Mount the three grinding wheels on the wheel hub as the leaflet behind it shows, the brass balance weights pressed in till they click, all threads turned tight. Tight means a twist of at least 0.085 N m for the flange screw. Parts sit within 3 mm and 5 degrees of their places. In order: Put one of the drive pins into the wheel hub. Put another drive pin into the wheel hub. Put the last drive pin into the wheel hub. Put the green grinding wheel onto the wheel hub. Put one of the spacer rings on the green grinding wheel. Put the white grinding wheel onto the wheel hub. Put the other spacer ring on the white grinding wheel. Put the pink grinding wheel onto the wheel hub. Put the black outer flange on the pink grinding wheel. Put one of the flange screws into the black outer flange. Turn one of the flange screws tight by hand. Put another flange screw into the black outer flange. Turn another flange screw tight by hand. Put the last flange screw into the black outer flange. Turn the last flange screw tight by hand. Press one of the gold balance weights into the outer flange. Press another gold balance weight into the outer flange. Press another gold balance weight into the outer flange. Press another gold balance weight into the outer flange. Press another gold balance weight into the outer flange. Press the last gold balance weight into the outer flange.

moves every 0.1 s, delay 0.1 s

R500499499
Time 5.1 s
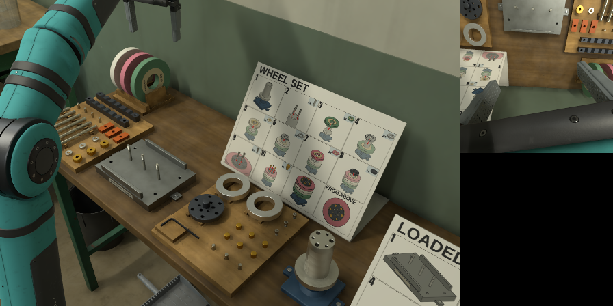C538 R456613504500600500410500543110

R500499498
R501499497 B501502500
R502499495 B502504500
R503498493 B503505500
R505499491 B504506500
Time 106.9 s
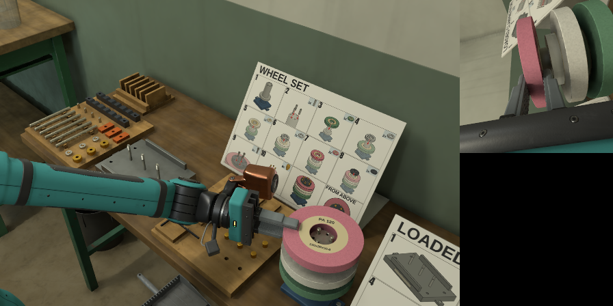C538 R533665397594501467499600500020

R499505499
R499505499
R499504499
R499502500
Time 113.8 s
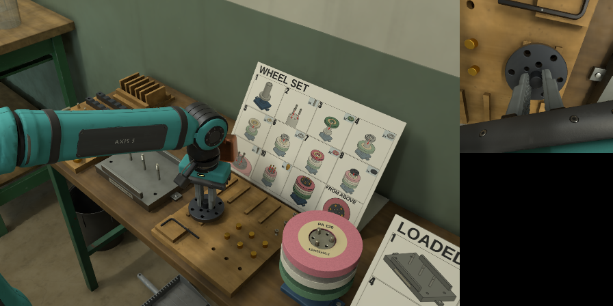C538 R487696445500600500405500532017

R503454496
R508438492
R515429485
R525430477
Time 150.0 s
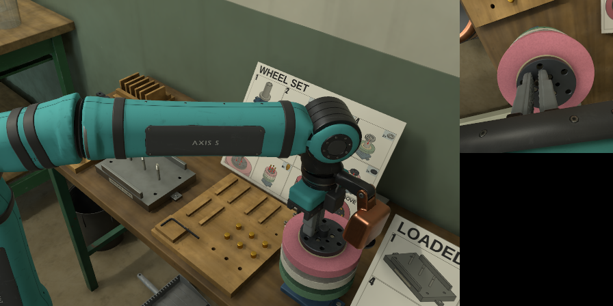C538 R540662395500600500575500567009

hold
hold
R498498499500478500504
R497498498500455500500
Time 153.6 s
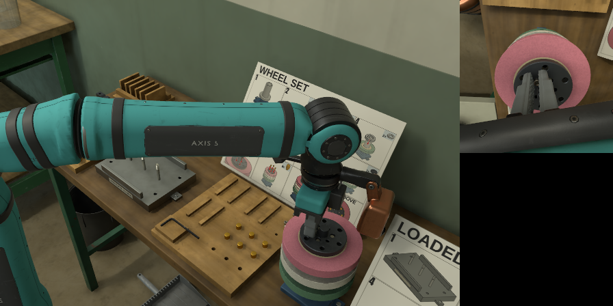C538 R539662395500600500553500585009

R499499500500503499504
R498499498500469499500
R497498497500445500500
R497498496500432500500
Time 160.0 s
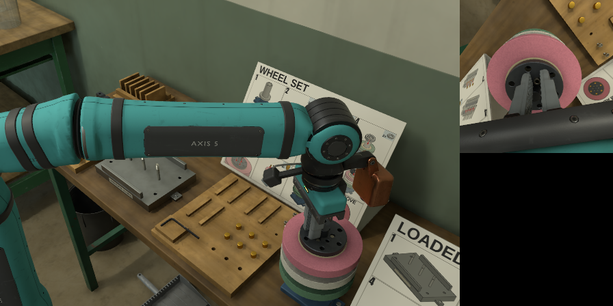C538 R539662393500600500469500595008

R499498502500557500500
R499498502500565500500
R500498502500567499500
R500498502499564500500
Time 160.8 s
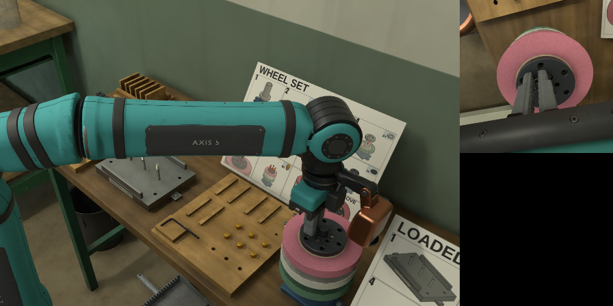C538 R540662395500600500568500573011

R498499498500443500500
R498499497500435499500
R498499497500433499500
R498498496500436500500
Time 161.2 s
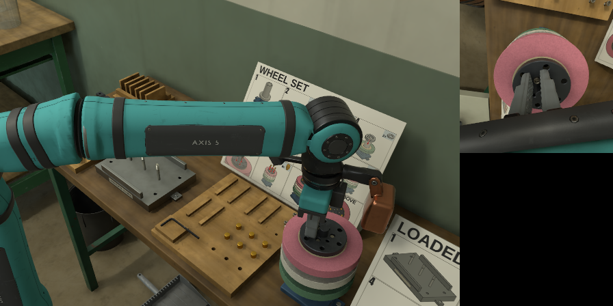C538 R540662394500600500525500597013

R499498497500454500500
R499499498500477500487
R499499500501511500500
R498499501501538500500
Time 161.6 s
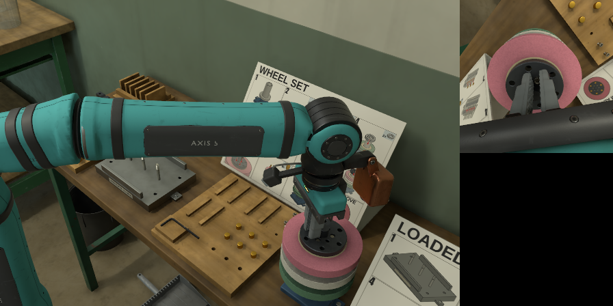C538 R540662393500600500469500595008

R499499502500557500500
R499499502500565500500
R500499502500567500500
R500499502500564500500
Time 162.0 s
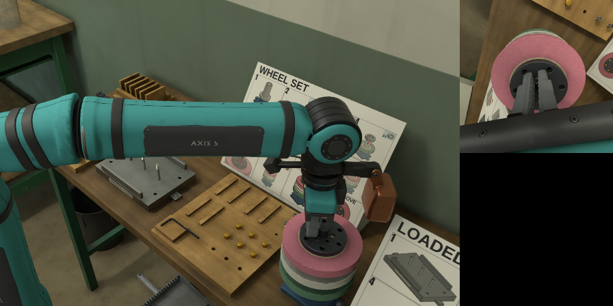C538 R540662394500600500518500598008

R499499499500496500500
hold
hold
hold
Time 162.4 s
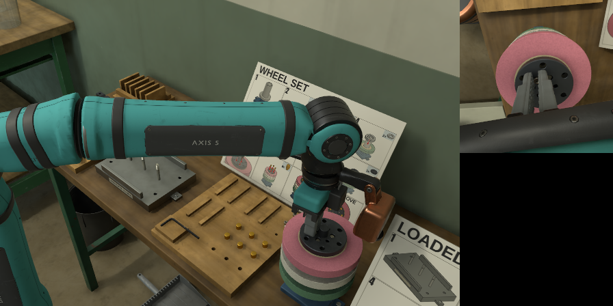C538 R540662394500600500549500587008

hold
R498499500500498500510
R498499500500499500505
hold
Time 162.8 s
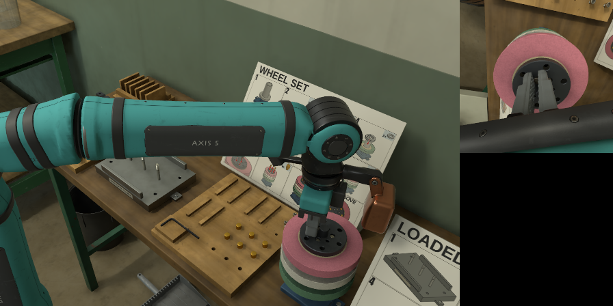C538 R540662394500600500532500595011

hold
R499498499
hold
hold
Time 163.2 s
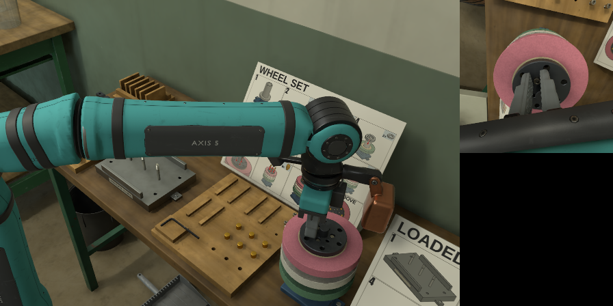C538 R540662394500600500532500595013

R498499499500490499500
R497499499500477499500
R497499498500466499500
R498498498500461500500
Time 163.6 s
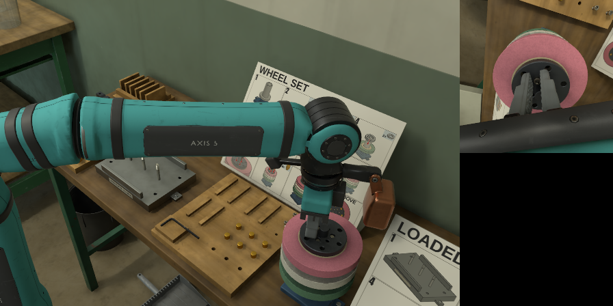C538 R539662394500600500519500598013

R499498498500459500500
R499498498500460500487
R499499498500469500500
hold
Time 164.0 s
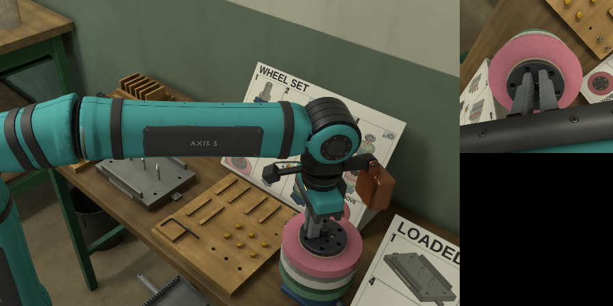C538 R539662394500600500475500597009

hold
hold
R498499501500516500500
R498499502500537500500
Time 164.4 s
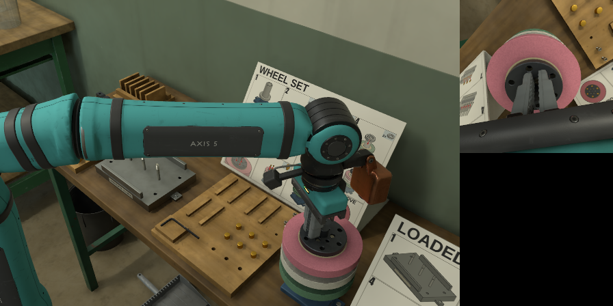C538 R539662393500600500465500594008

R498499502500555500500
R499499503500564500500
R499499503500567500500
R500499502500566500500
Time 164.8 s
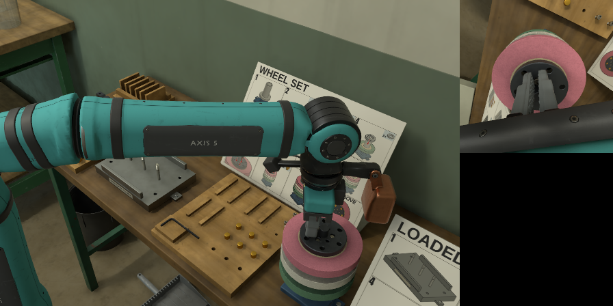C538 R539662394500600500512500599009

R500499502500550500500
R499499501500530500500
R499499500
hold
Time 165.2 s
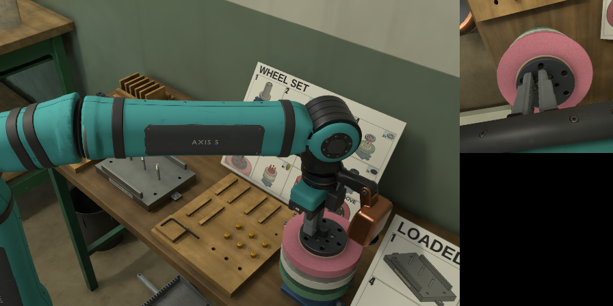C538 R540662395500600500567500574008

hold
hold
R499499499500501500510
R499499499500501499506
hold
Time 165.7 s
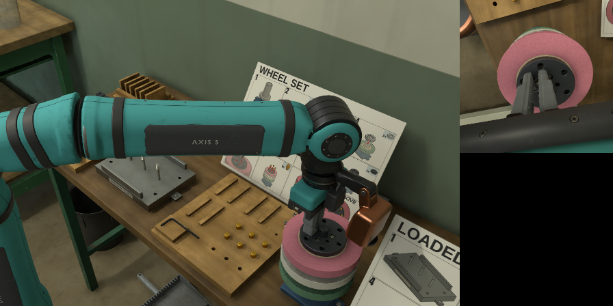C538 R540662395500600500568500573018

R498498500
R498498500500500500500
hold
R499495499
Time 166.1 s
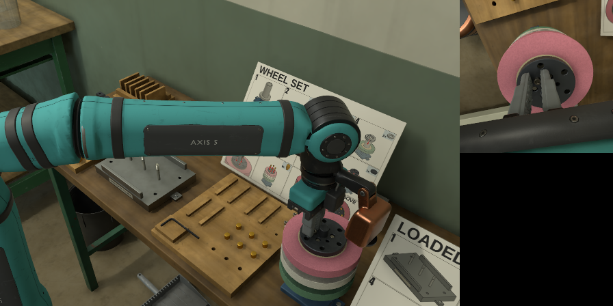C538 R540662395500600500569500573014

R499489499
R499479500
R498468504500499500500
R499462512
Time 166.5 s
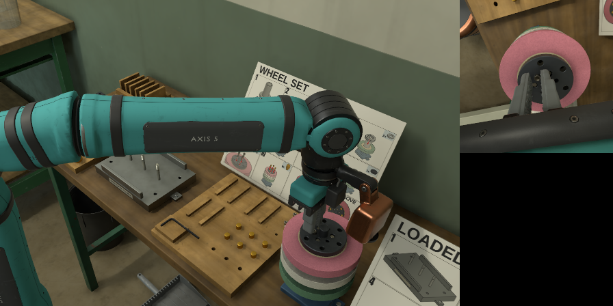C538 R540658395500600500568500573014

R500465528500498500500
R501475544500497500506
R501490560500496500500
R501506569500495500500
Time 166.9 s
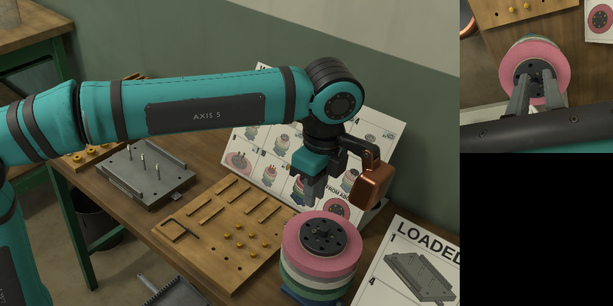C538 R540648404500600500567500575020

R501521570501495500500
R501535566501495500500
R501549556501496500500
R500559546501496500500
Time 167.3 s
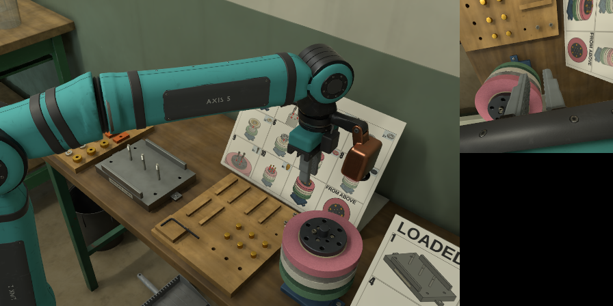C538 R541655426500600500563500578020

R499567535
R499572525
R499573516
R499566509
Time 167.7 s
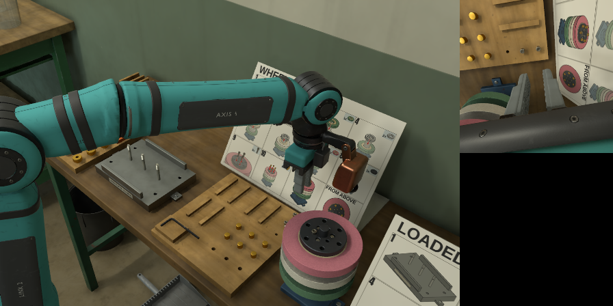C538 R541676437500600500560500580020

R499553504
R499536501
R499519500
hold
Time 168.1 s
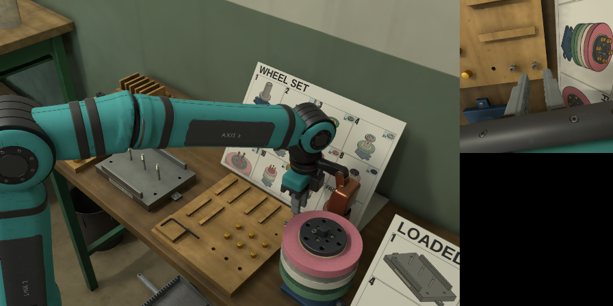C538 R541694439500600500560500580020

hold
hold
R498503500
R498508500
R498511500
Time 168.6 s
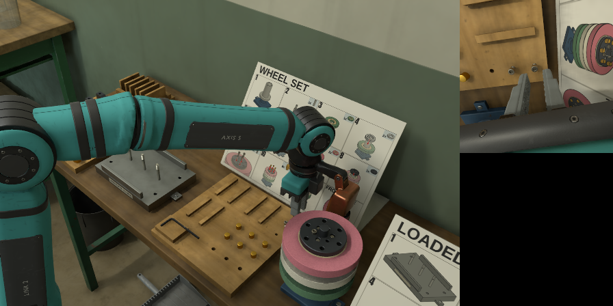C538 R541695439500600500560500580020

R498511499
R499507499
hold
hold
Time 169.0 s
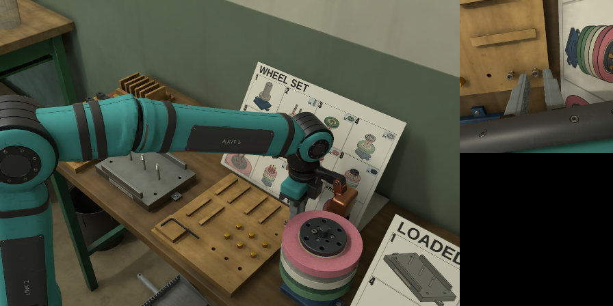C538 R541698439500600500560500580020

hold
hold
R499499500500500500480
hold
hold
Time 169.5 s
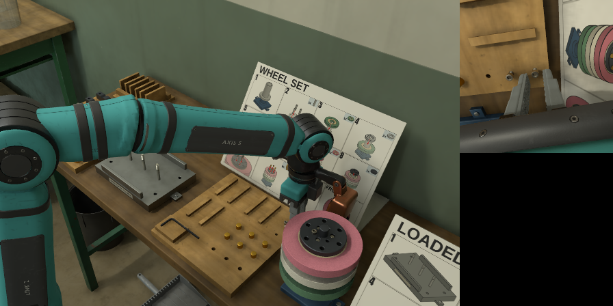C538 R541699439500600500560500580014

hold
R499496500
R498491499
R498482499
R498472499
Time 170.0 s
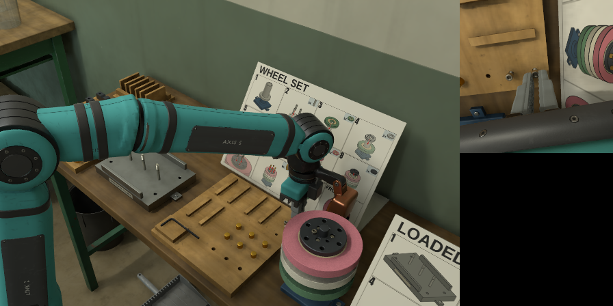C538 R541699439500600500560500580009

R499458498
R499444497500499500500
R500432493
R500426488
